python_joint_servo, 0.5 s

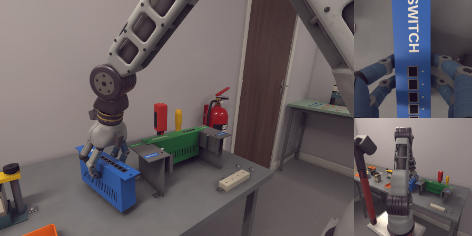R joints -28 29 108 -12 27 117, 829 261 99, 29 5 -96, 20 -98 1, 36, tips 18 -26 146, 18 26 146, -18 26 146, -18 -26 146. Torso joints 378. Base. Camera 336 412 377, 74 -61 -27, -63 -78 3
arm.servo_j([-0.491, 0.508, 1.891, -0.204, 0.465, 2.034])
arm.gripper.move(0.036)
arm.move_thumb(0.018, -0.026, 0.146)
arm.move_index(0.018, 0.026, 0.146)
arm.move_middle(-0.018, 0.026, 0.146)
arm.move_ring(-0.018, -0.026, 0.146)
torso.move(0.378)
base.move(0.000, 0.000, 0.000)

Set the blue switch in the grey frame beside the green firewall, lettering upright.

arm.servo_j([-0.490, 0.387, 1.823, -0.148, 0.651, 1.963])
arm.gripper.move(0.021)
arm.move_thumb(0.018, -0.002, 0.136)
arm.move_index(0.018, -0.009, 0.131)
arm.move_middle(-0.018, -0.007, 0.132)
arm.move_ring(-0.018, 0.008, 0.131)
